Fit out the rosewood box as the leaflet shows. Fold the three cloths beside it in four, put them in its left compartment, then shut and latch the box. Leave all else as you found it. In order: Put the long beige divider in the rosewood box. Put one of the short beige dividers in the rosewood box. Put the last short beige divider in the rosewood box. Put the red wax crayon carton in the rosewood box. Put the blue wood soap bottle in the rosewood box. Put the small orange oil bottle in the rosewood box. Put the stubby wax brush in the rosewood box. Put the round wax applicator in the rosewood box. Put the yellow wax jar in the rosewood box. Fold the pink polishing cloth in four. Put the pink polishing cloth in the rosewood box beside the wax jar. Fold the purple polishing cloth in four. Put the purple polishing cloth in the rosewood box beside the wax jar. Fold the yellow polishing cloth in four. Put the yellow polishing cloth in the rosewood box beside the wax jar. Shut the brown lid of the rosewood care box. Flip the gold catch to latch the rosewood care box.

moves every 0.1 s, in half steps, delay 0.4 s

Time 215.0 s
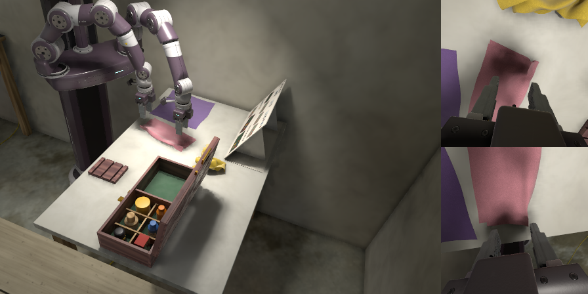C541 R438741581500600500465500406050e402624580 L483740556500600499465499406050e454631590

R499498496500490500500 L496494513500502498500
R500498490500482500500 L494490525500504500500
R502498486500474498500 L491486536500506500493
R501500482500468498500 L492484542500508500500
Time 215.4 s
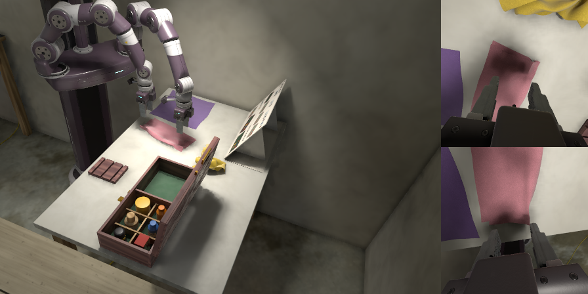C541 R438741581500600500465500406050e402623580 L484739556499600500465500406050e454630591

R501500482500466500500 L492482544502508500500
R501498482498466500500 L491482546502508500500
R503498481498466500500 L490482544502508500500
R503498481500466500500 L490482544500508500500
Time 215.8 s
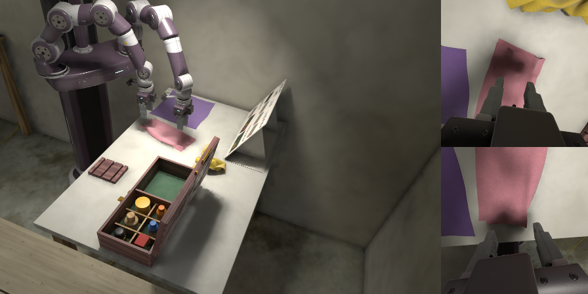C541 R438741579500600500477500403060e402623579 L483738561500600499463499407036e453627593

R501498480500466500500 L491482546500508500500
R503498479500466498500 L493482546502508502500
R503498481500466498500 L492482544502508502500
R503498481500466500500 L490484544502508500500
